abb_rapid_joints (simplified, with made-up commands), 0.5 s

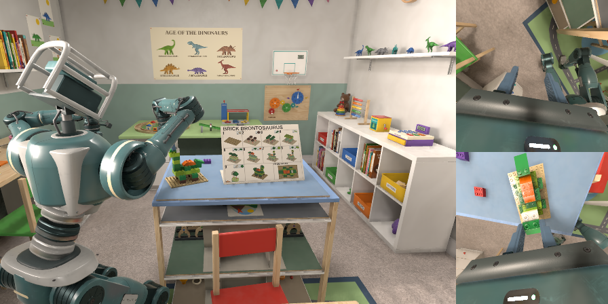R joints 120 11 -110 77 -70 87 -78, 518 -44 198, 15 -13 -98, -66 -75 -1, 30. L joints 117 67 -97 129 -70 97 -140, 329 252 171, -1 0 -100, -38 -93 0, 54. Torso joints 259. Base. Camera -554 -783 584, 88 37 -31, 38 -92 0
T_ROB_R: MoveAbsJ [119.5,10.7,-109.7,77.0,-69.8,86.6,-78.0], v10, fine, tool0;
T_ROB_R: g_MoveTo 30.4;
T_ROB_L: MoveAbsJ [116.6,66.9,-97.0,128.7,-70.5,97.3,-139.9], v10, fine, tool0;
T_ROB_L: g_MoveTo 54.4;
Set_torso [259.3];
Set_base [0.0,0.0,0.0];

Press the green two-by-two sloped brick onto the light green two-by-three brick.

T_ROB_R: MoveAbsJ [118.0,10.7,-110.2,77.4,-70.4,85.4,-77.7], v20, fine, tool0;
T_ROB_R: g_MoveTo 0.0;
T_ROB_L: MoveAbsJ [116.4,66.7,-97.0,128.4,-70.6,97.3,-140.0], v10, fine, tool0;
Set_base [0.1,0.0,0.0];
